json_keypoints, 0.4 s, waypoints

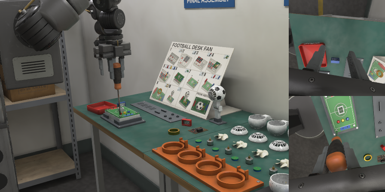R 350 -42 203, 1 1 -100, 100 8 1, 29. L 411 310 152, 0 0 -100, 100 0 0, 48. Base. Camera -32 -1339 469, 34 91 -25, 93 -37 -6
{"right": {"points": [348.7, -44.2, 322.5, 325.1, -44.5, 202.4, 373.9, -40.5, 202.7]}, "left": {"points": [411.3, 309.9, 272.0, 445.6, 309.9, 152.1, 377.3, 309.7, 152.0]}, "base": [0.0, 0.0, 0.000]}

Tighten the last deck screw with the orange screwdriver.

{"right": {"points": [349.5, -44.2, 322.8, 337.5, -58.9, 202.5, 361.5, -25.6, 203.0]}, "left": {"points": [411.3, 309.9, 271.9, 445.6, 309.9, 151.9, 377.3, 309.7, 151.9]}}
